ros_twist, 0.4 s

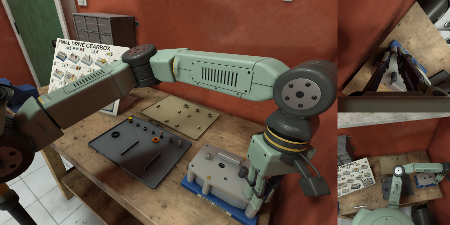R 690 -278 94, 2 -4 -100, -94 33 -3, 17. Base. Camera 410 -372 432, 40 74 -54, 89 -46 4

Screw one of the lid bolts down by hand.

twist: {linear: {x: 0.000, y: 0.001, z: -0.001}, angular: {x: 0.00, y: -0.01, z: 0.00}}
gripper: {position: 0.000}
cmd_vel: {linear: {x: 0.000, y: 0.000}, angular: {z: 0.000}}
